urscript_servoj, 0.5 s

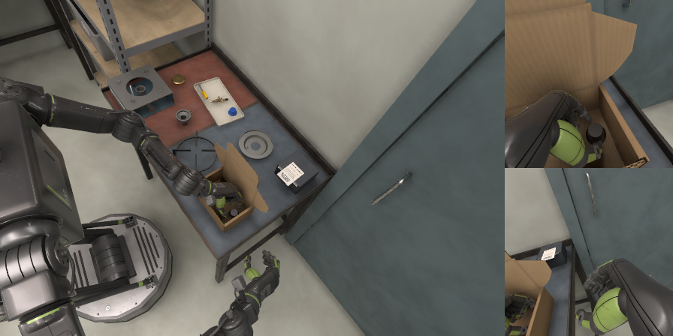R joints 2 79 -12 98 -63 29 -163, 492 -371 140, 19 75 -63, 97 -25 0, 34, tips 15 23 124, 21 71 125, 4 71 125, -12 72 122, -28 74 109. L joints 52 -2 -75 79 12 -68 101, 514 -176 27, 10 -49 -87, -98 -19 0, 23, tips 15 -20 124, 15 -73 125, 6 -44 73, -10 -41 64, -22 -39 57. Torso joints 406. Base. Camera 298 -475 997, 32 38 -87, 88 -46 13
servoj([0.0348, 1.3850, -0.2174, 1.7119, -1.0989, 0.5091, -2.8443]) # right
rq_move(165) # right
set_thumb([0.015, 0.023, 0.124]) # right
set_index([0.021, 0.071, 0.125]) # right
set_middle([0.004, 0.071, 0.125]) # right
set_ring([-0.012, 0.072, 0.122]) # right
set_little([-0.028, 0.074, 0.109]) # right
servoj([0.9066, -0.0285, -1.3104, 1.3863, 0.2092, -1.1807, 1.7607]) # left
rq_move(194) # left
set_thumb([0.015, -0.020, 0.124]) # left
set_index([0.015, -0.073, 0.125]) # left
set_middle([0.006, -0.044, 0.073]) # left
set_ring([-0.010, -0.041, 0.064]) # left
set_little([-0.022, -0.039, 0.057]) # left
set_torso([0.406])
set_base([0.000, 0.000, 0.0000])

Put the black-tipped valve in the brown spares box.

servoj([0.0343, 1.3866, -0.2166, 1.7128, -1.0981, 0.5089, -2.8433]) # right
rq_move(166) # right
set_thumb([0.015, 0.023, 0.125]) # right
set_index([0.021, 0.071, 0.126]) # right
set_little([-0.027, 0.074, 0.109]) # right
servoj([0.9542, -0.0125, -1.2873, 1.4695, 0.2499, -1.2660, 1.7610]) # left
set_thumb([0.015, -0.021, 0.124]) # left
set_middle([0.006, -0.044, 0.074]) # left
set_ring([-0.010, -0.040, 0.065]) # left
set_little([-0.022, -0.039, 0.059]) # left
set_base([0.000, 0.000, 0.0001])
